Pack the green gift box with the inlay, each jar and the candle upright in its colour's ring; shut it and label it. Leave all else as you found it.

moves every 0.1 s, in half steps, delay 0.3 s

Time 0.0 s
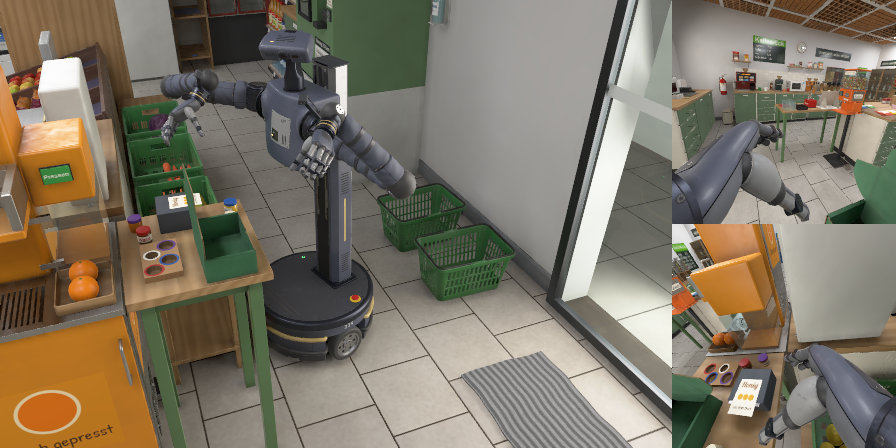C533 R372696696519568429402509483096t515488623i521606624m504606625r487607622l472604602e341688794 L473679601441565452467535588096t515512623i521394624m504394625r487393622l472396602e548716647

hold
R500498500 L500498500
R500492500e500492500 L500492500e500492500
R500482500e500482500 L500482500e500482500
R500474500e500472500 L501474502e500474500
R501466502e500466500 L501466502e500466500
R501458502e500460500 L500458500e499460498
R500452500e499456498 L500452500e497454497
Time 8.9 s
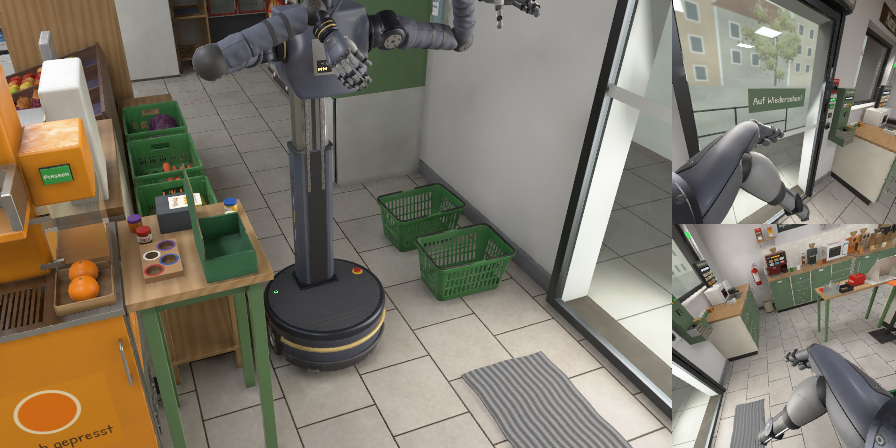C533 R523623625573568499490509401096t515488623i521606624m504606625r487607622l472604602e420615620 L640605697531565430407535491096t515512623i521394624m504394625r487393622l472396602e616643781

B572500500
B572500500
B572500500
B571500500
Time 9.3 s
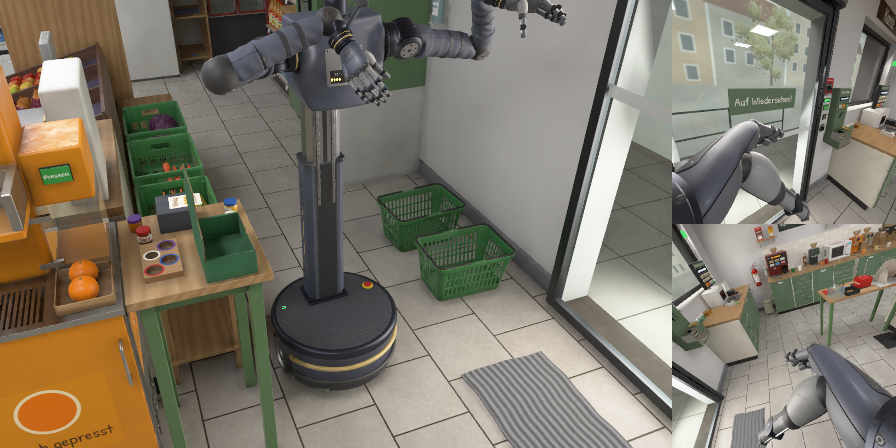C533 R533623600573568499490509401096t515488623i521606624m504606625r487607622l472604602e431615593 L651606672530565430407535492096t515512623i521394624m504394625r487393622l472396602e628643753

B569500500
B566500500
B561500500
B556500500
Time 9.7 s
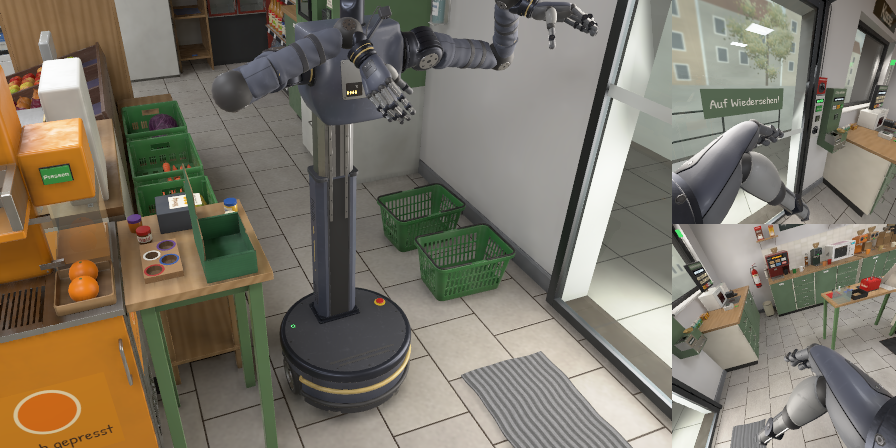C533 R544623571573568499490509401096t515488623i521606624m504606625r487607622l472604602e443615564 L662606644530565430407535492096t515512623i521394624m504394625r487393622l472396602e639643725

B551500500
B545500500
B538500500
B530500500
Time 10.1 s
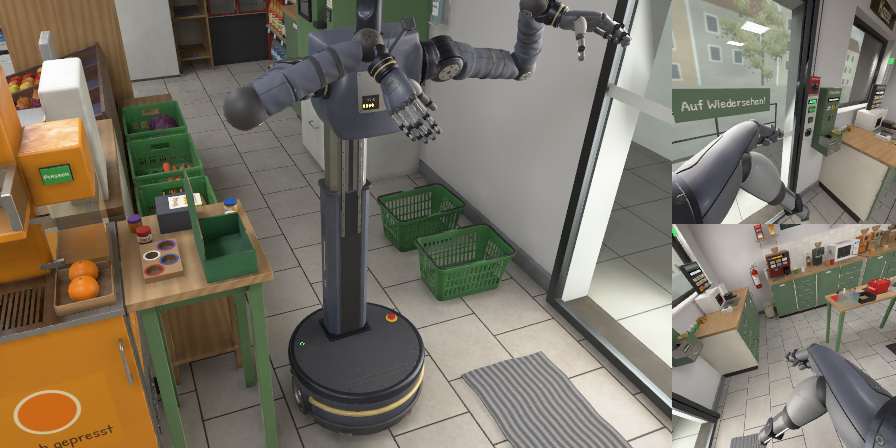C533 R555623545573568499490509401096t515488623i521606624m504606625r487607622l472604602e452615542 L673606617530565430407535492096t515512623i521394624m504394625r487393622l472396602e648643702

B522500500
B514500501
B507500501
B501500497
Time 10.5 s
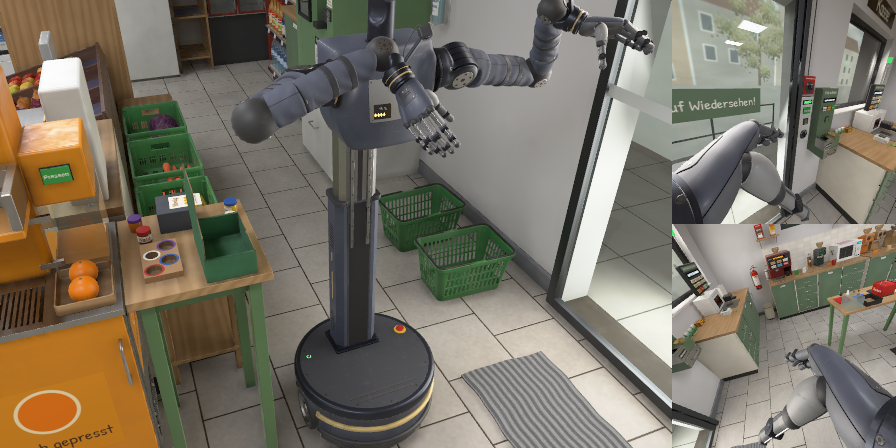C533 R560623533573568499490509401096t515488623i521606624m504606625r487607622l472604602e457615529 L678606605530565430407535492096t515512623i521394624m504394625r487393622l472396602e653643690

B499500490
B500500480
B500500471
R498502494 L499500492 B500500462
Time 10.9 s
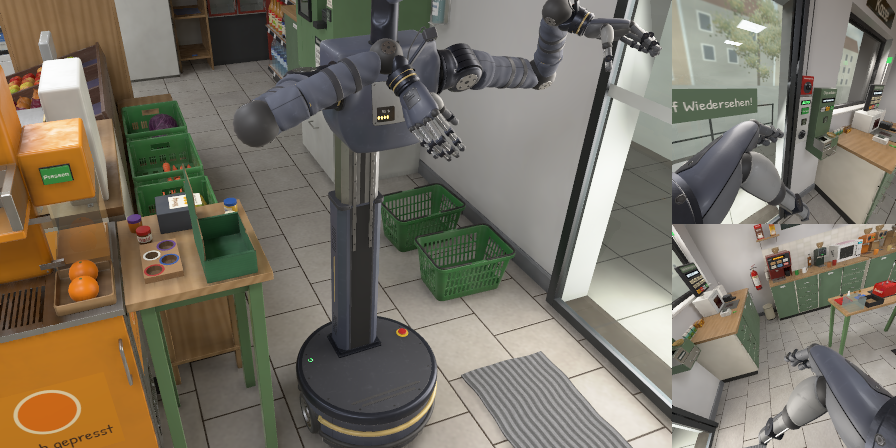C533 R560623531573568499490509401096t515488623i521606624m504606625r487607622l472604602e456615529 L678606602530565430407535492096t515512623i521394624m504394625r487393622l472396602e655643687

B500500455
B500500447
R496498501 L496500501 B500500440
B500500434
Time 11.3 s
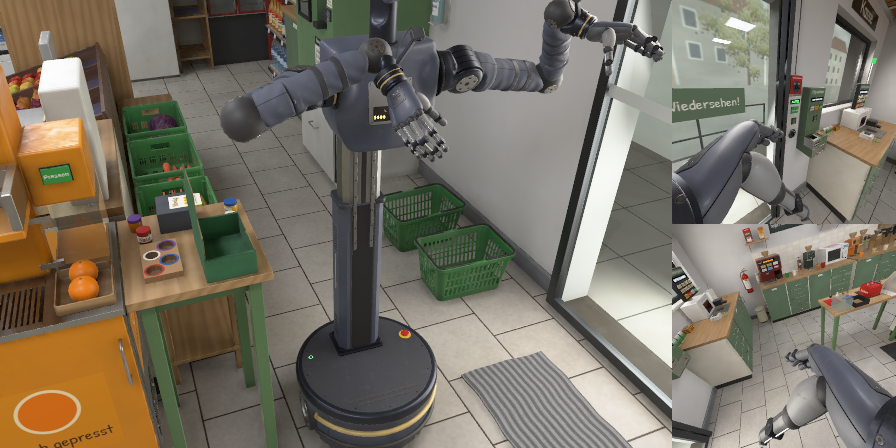C533 R549623528573568492481509402096t515488623i521606624m504606625r487607622l472604602e444615536 L674606588523565427406535501096t515512623i521394624m504394625r487393622l472396602e658643672

B500500430
B500500425
B500500421
B500500418
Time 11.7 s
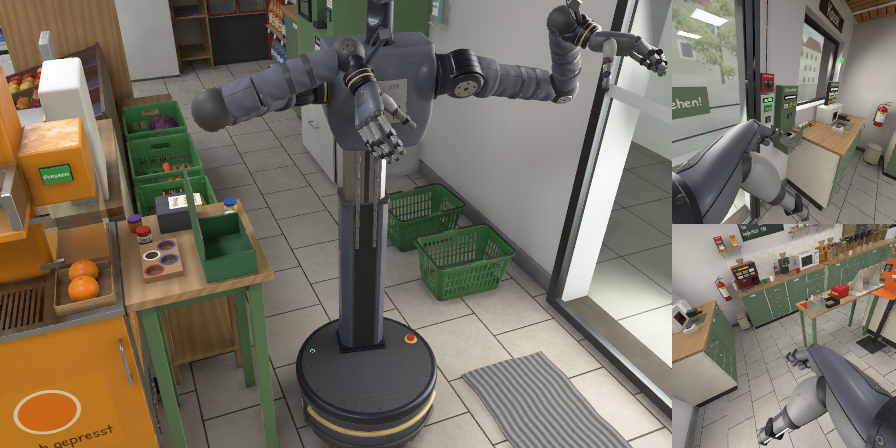C533 R527623526570568479463509407096t515488623i521606624m504606625r487607622l472604602e425615554 L661606562510565424408535518096t515512623i521394624m504394625r487393622l472396602e661643647

L498498501 B500500417
B500500416
R499500503 B500500416
B501500417
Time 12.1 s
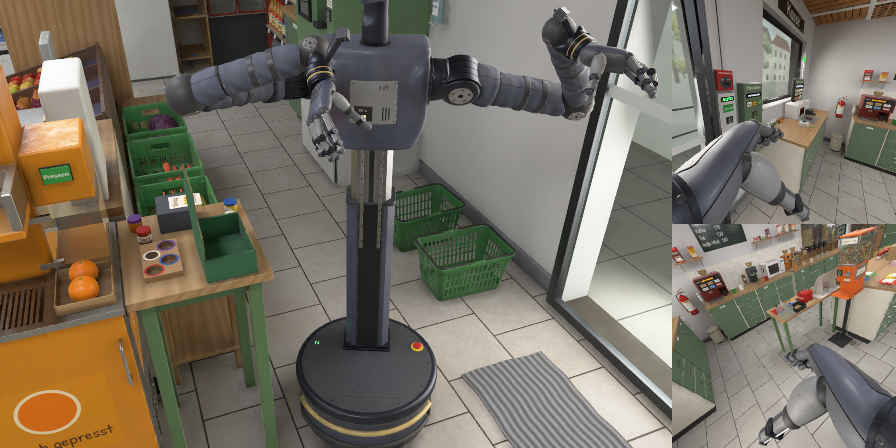C533 R500623528563568463443509419096t515488623i521606624m504606625r487607622l472604602e406615580 L638606532492565424415535539096t515512623i521394624m504394625r487393622l472396602e658643614

B501500419
B500500422
B500500426
B500500431
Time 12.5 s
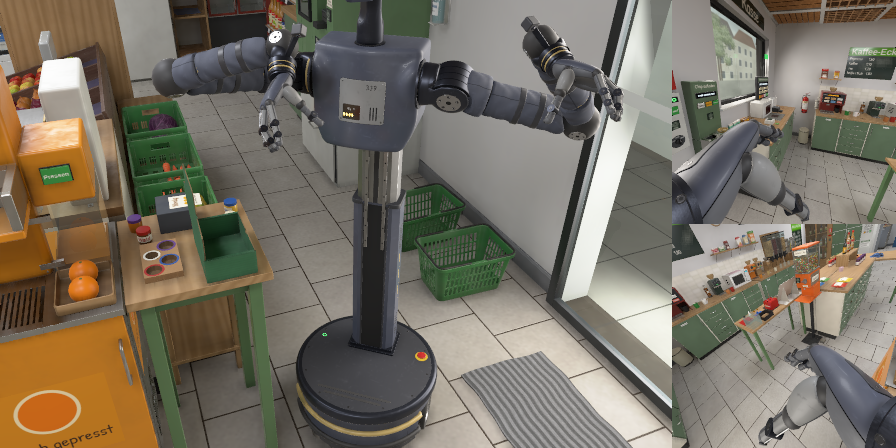C533 R472623538552568448424509435096t515488623i521606624m504606625r487607622l472604602e394615611 L607606508473565429427535559096t515512623i521394624m504394625r487393622l472396602e646643582

B500500437
L503500501 B500500443
B500500450
R501500497 B500500457
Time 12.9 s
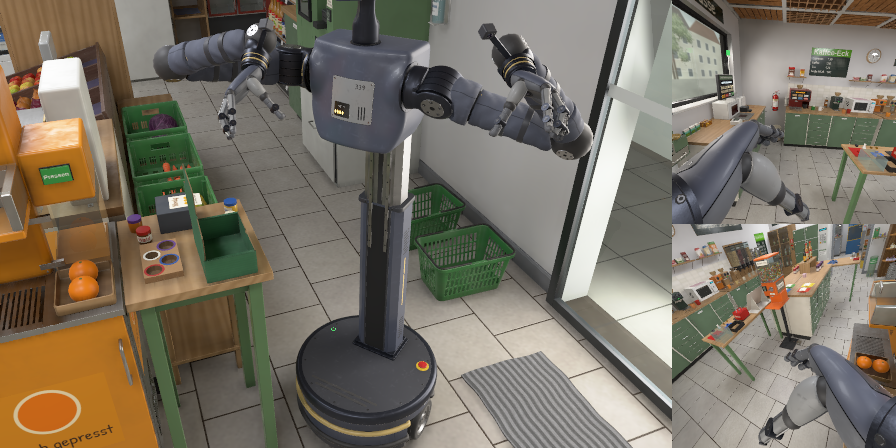C533 R450623552540568438412509453096t515488623i521606624m504606625r487607622l472604602e390615639 L575606493459565436441535573096t515512623i521394624m504394625r487393622l472396602e631643558

B500500466
L503500501 B500500474
B500500483
R504500499 L504500501 B500500492
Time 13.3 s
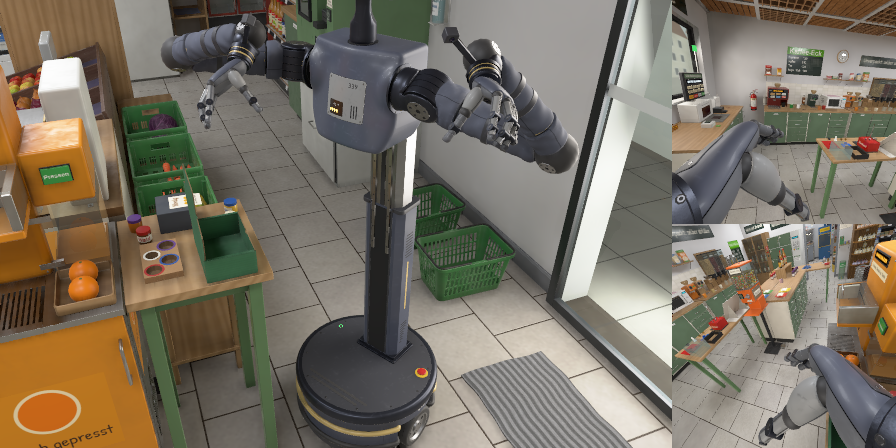C533 R438623563531568433406509466096t515488623i521606624m504606625r487607622l472604602e391615656 L553606488450565442452535581096t515512623i521394624m504394625r487393622l472396602e619643545

hold
hold
hold
hold
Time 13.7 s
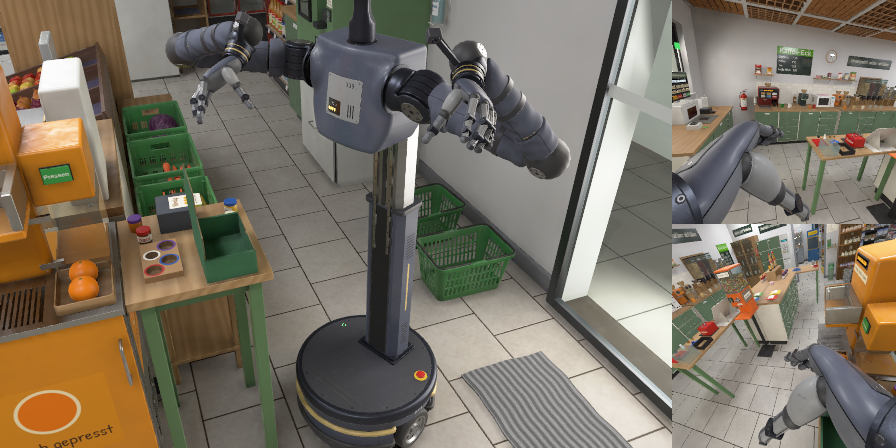C533 R435623567528568432405509470096t515488623i521606624m504606625r487607622l472604602e391615660 L547606487448565445456535583096t515512623i521394624m504394625r487393622l472396602e616643542

hold
hold
Li499500500m500510500r500504501
Li497500500m500534493r500524499l501512505
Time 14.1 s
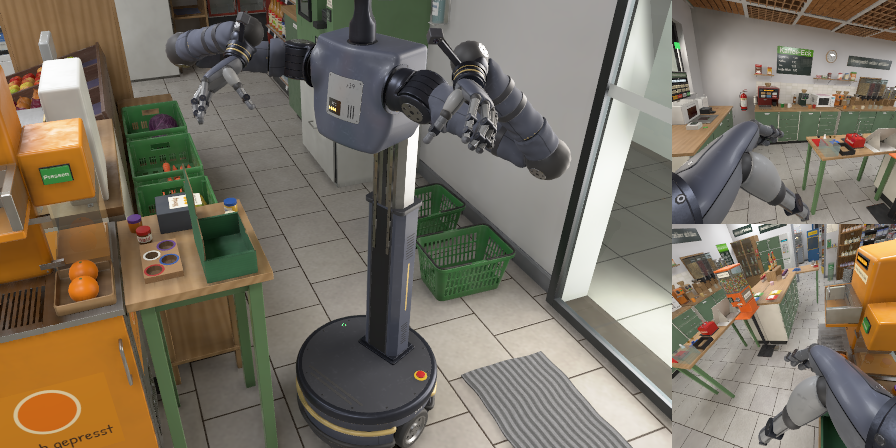C533 R435623567528568432405509470096t515488623i521606624m504606625r487607622l472604602e391615660 L547606487448565445456535583096t515512623i521394624m504394625r487393622l472396602e616643542

Li495500500m501554471r501557481l505543504
Li495500500m502548457r502558455l507562480
Lm502525463r503536451l505548456
Lm501507481r501510469l503520459
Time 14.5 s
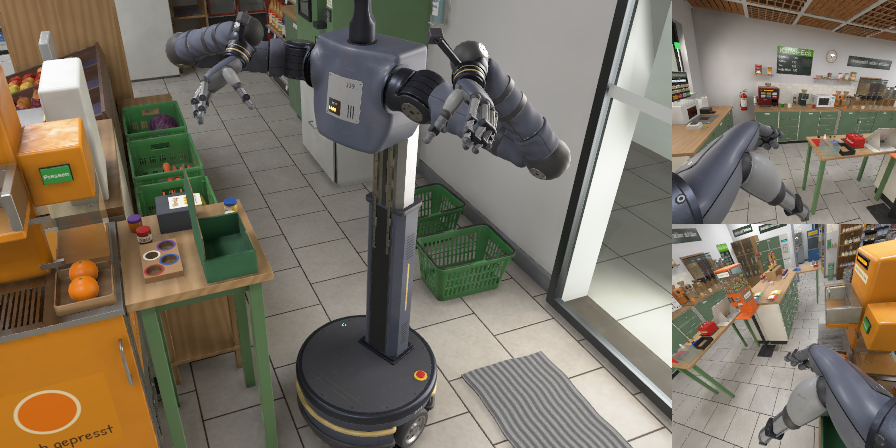C533 R435623567528568432405509470096t515488623i521606624m504606625r487607622l472604602e391615660 L548606487448565445456535583084t515512623i518395624m504431615r487425619l474414609e616643542

Lm500502493r501501490
Lm500500495r500500498l500499492
Lm500500496r500500498
Ri499500500m500496500
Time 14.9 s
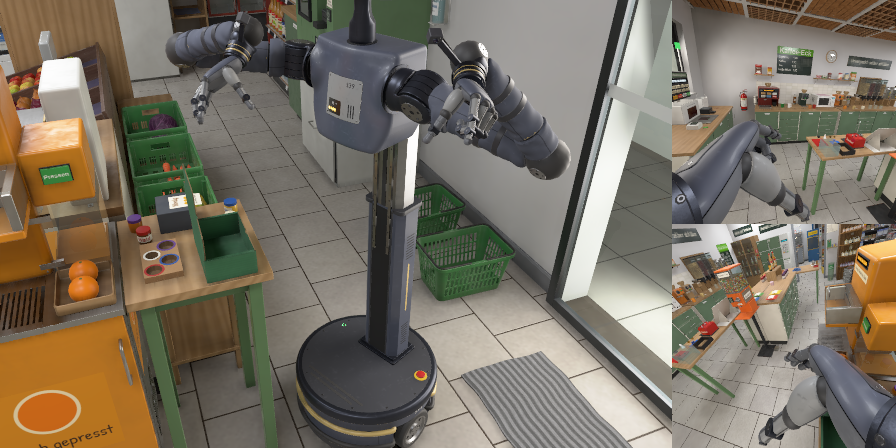C533 R435623567528568432405509470096t515488623i521606624m504606625r487607622l472604602e391615660 L547606487448565445456535583072t515512623i515395624m506456578r490460571l479462564e616643542

Ri497500500m500476497r500484501l500495502 Lr500500498l500500499
Ri496500500m501450480r500456492l502471507 Lr500500498
Ri495500500m502446456r502439465l506443491 Lr500500498
Rm502467457r503454448l507443463
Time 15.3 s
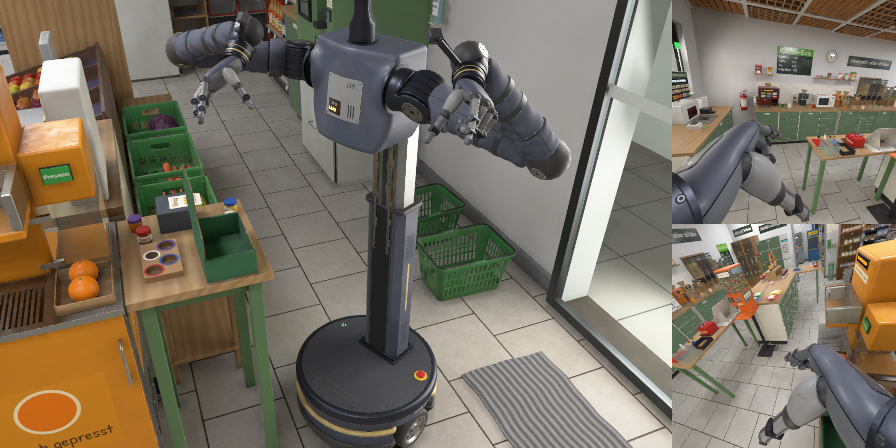C533 R435623567528568432405509470096t515488623i520606624m504598625r487602622l472603603e391615660 L548606487448565445456535583072t515512623i515395624m506456575r490460569l478461560e616643542

Rm501489475l504469455
Rl500493469 Lr500499499
Rm500499495l500500490
Rr500501496l501501495
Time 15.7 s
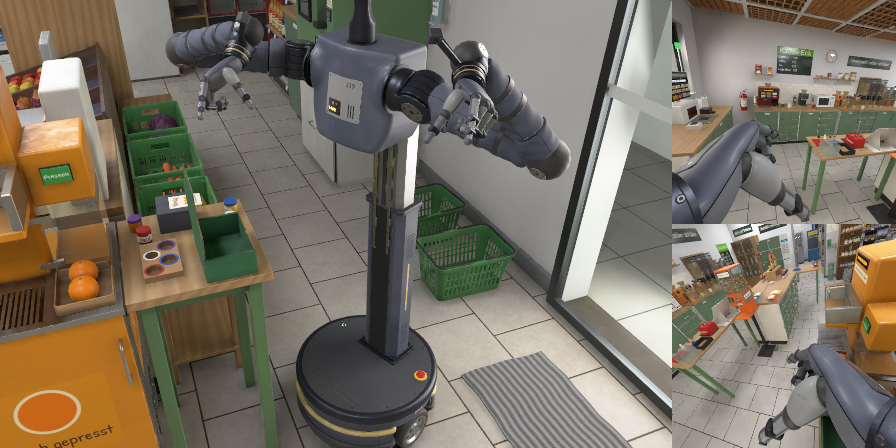C533 R435623567528568432405509470072t515488623i515605624m506544579r490540574l479538573e391615660 L548606487448565445456535583072t515512623i515395624m506456575r490460567l478461560e616643542

Rr500501496l501501497
Rr500500498
Rr500500499
hold
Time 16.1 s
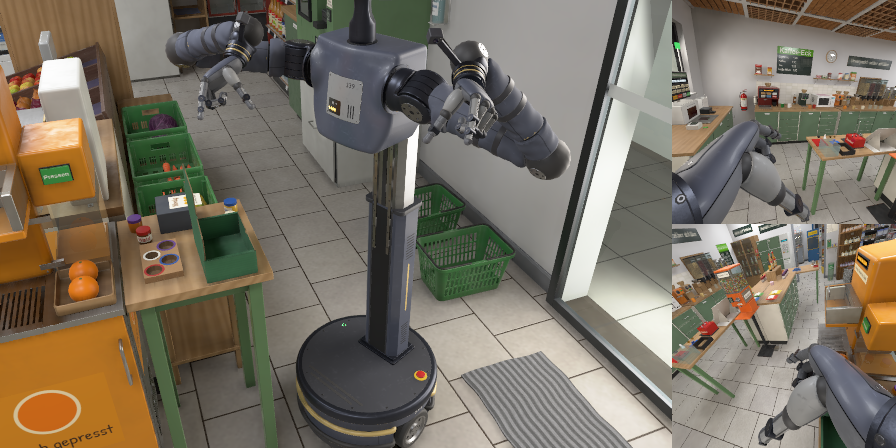C533 R435623567528568432405509470072t515488623i515605624m506543574r490540567l479539560e391615660 L547606487448565445456535583072t515512623i515395624m506456575r490460566l478461560e616643542

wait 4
R502502499
R508504498501498496500
R515510495501494489500e501500502
R523514493503492482500e498496507
R531516492503490476500e500494506
R539518491503488472500e500492506
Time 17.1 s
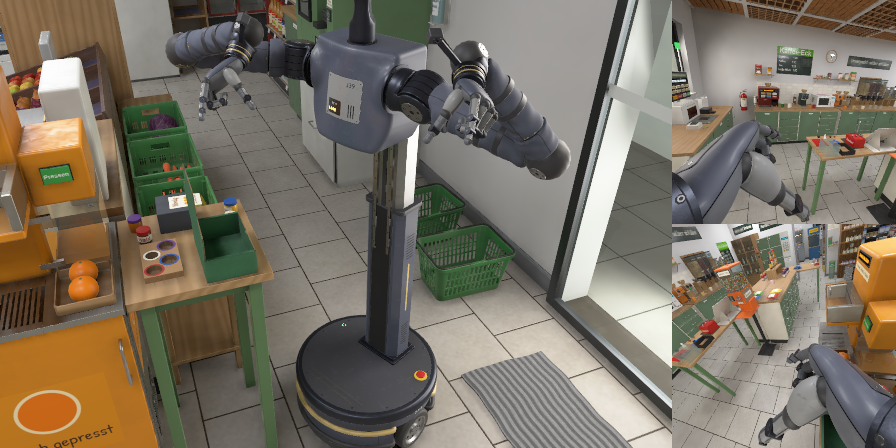C533 R437624566532567433406513468072t515488623i515605624m506543574r490540566l479539559e391615660 L548606487448565445456535583072t515512623i515395624m506456575r490460566l478461560e616643542

R543520490503488465500e500496506
R549518490503488457500e501494508
R554516491505490450500e499496509
R554510493505492444500e499494511
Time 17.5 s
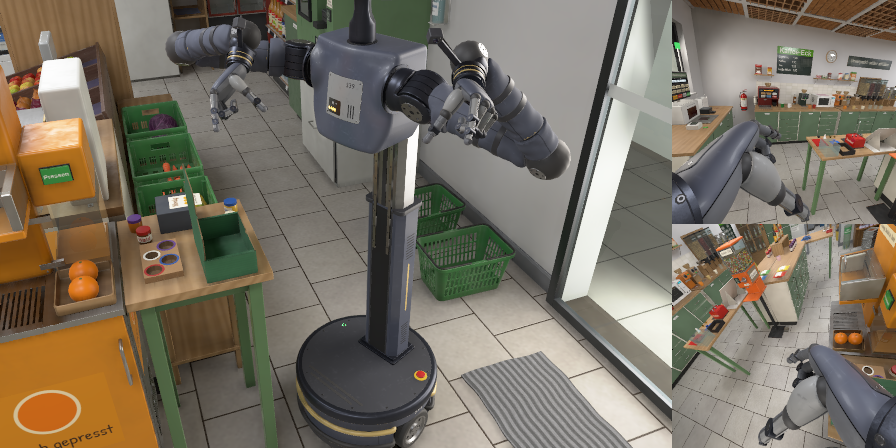C533 R445628564550560438414532461072t515488623i515605624m506543574r490540566l479539559e391614661 L548606487448565445456535583072t515512623i515395624m506456575r490460566l478461560e616643542

R554502493505496437500e499494511
R549492490505500431500e500490513
R542482486505502425500e502488512
R528470482505508420500e500494513
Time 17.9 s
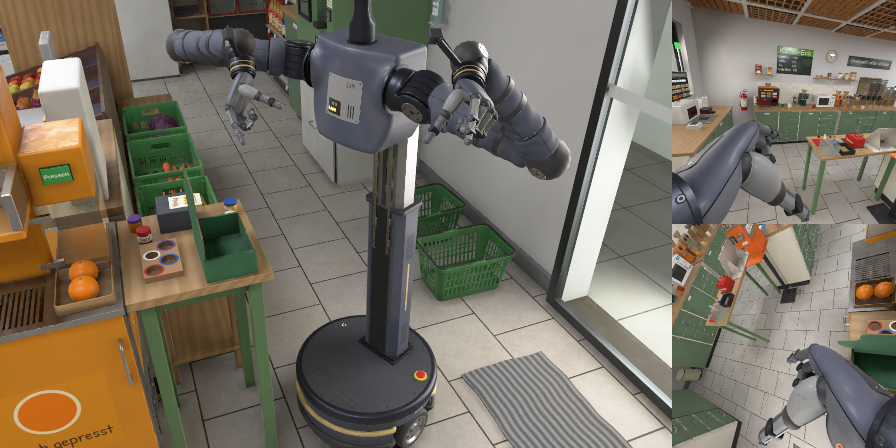C533 R458629562573536442436565459072t515488623i515605624m506543574r490540566l479539559e391612663 L547606487448565445456535583072t515512623i515395624m506456575r490460566l478461560e616643542

R511462477504514417500e500496513
R490456470503520413500e501492515
R467452464503526413500e501492515
R445450461503532413500e501492515
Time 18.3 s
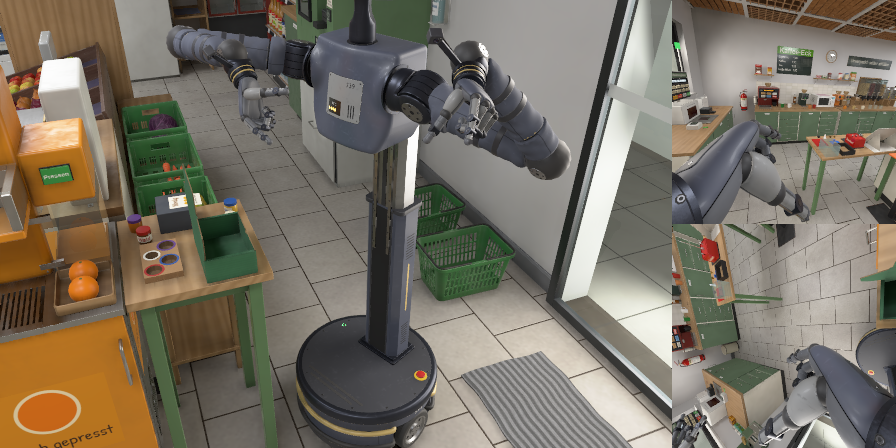C533 R465622558578493438480591464072t515488623i515605624m506543574r490540566l479539559e391610665 L548606487448565445456535583072t515512623i515395624m506456575r490460566l478461560e616643542

R422454460501538413500e501494515
R399462462497542415500e501494515
R380472468495546420500e501494515
R364484477494550424500e501492515
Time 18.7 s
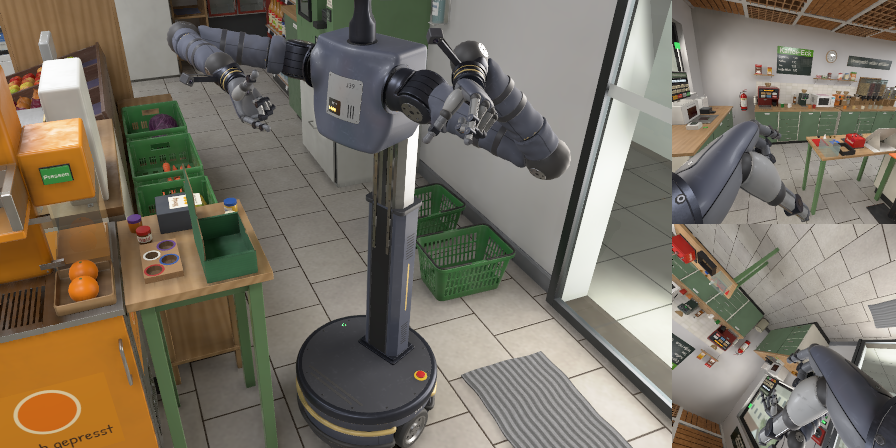C533 R452610550543453423531588463072t515488623i515605624m506543574r490540566l479539559e392609668 L548606487448565445456535583072t515512623i515395624m506456575r490460566l478461560e616643542

R353498489493552429500e501490516
R351508503491552434500e502492512
R353518515491554440500e502494512
R359524525491554446500e501494510
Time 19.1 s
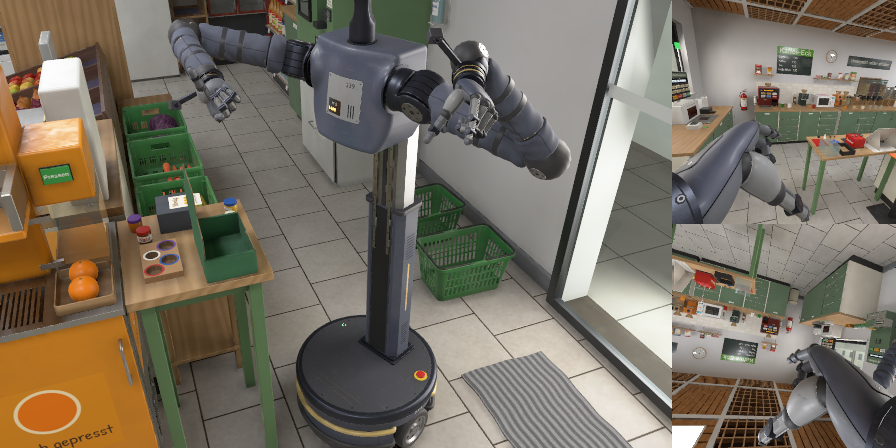C533 R422606544483441421558559444072t515488623i515605624m506543574r490540566l479539559e392607671 L547606487448565445456535583072t515512623i515395624m506456575r490460566l478461560e616643542

R369530537489550453500e501494510
R382532545489548459500e501494510
R400532548491544467500e502496506
R416530546493540473500e501496504
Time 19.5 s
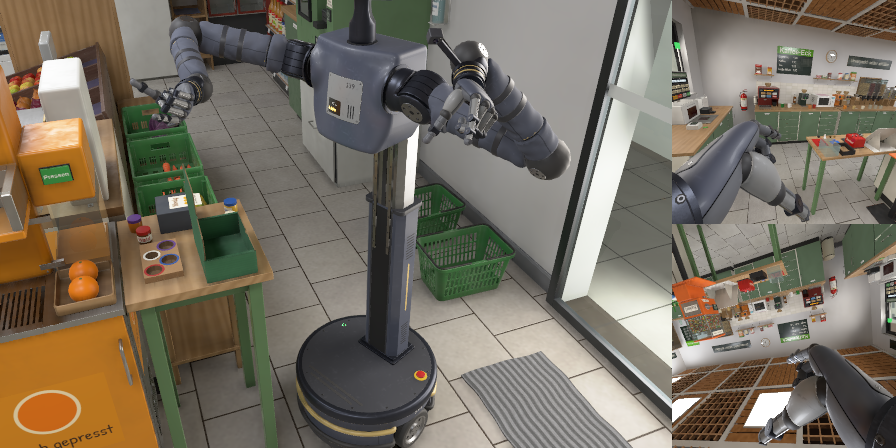C533 R390611550434453442549531419072t515488623i515605624m506543574r490540566l479539559e392606674 L547606487448565445456535583072t515512623i515395624m506456575r490460566l478461560e616643542

R432526543493534479500e501496504
R447522536492528484500e501496502
R461516530496520489500e501498502
R477510520498514492500e501498502
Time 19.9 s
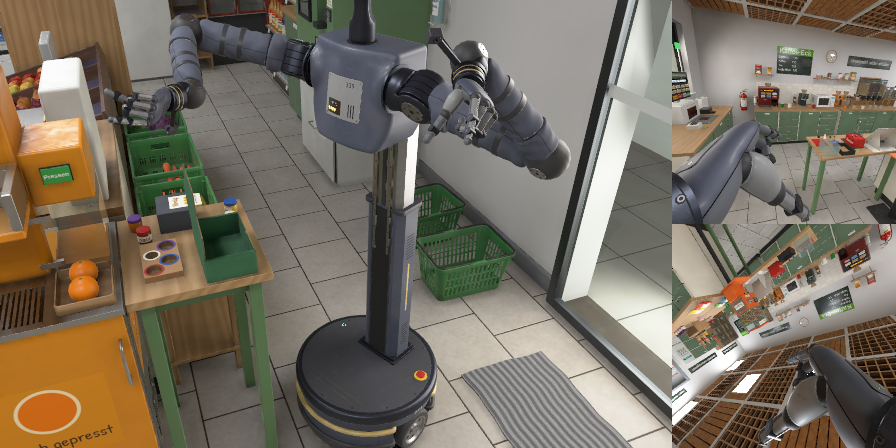C533 R370619561412466467528518406072t515488623i515605624m506543574r490540566l479539559e392606675 L547606487448565445456535583072t515512623i515395624m506456575r490460566l478461560e616643542

R489506510
hold
hold
R502500499
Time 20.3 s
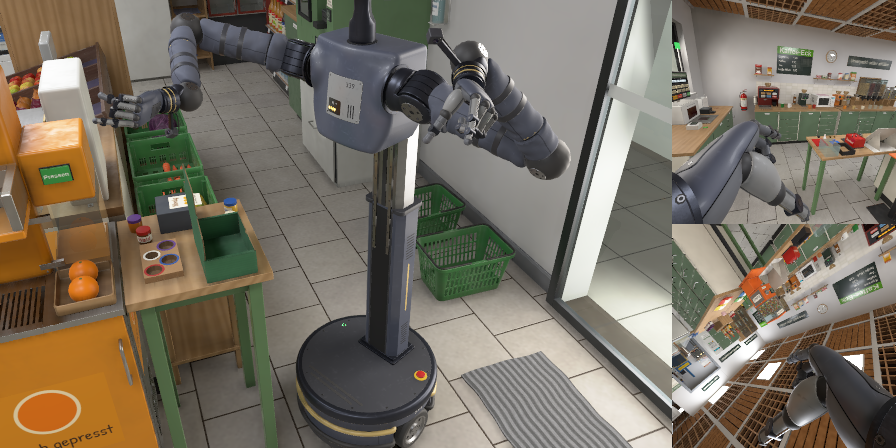C533 R364621566407471478519514403072t515488623i515605624m506543574r490540566l479539559e392605676 L547606487448565445456535583072t515512623i515395624m506456575r490460566l478461560e616643542

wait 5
R500498500499500498500t500501500i500498501 Lt500499500i500502501
R498492494500502494500t500509502i500485502 L499504498501506502500t500491502i500515502
R498484486503506489500t500512501i500483501 L501512496504512505500t500488501i500517501
R498474473506510479500t500514501i500487500 L501524489508522510500t500486501i500513500
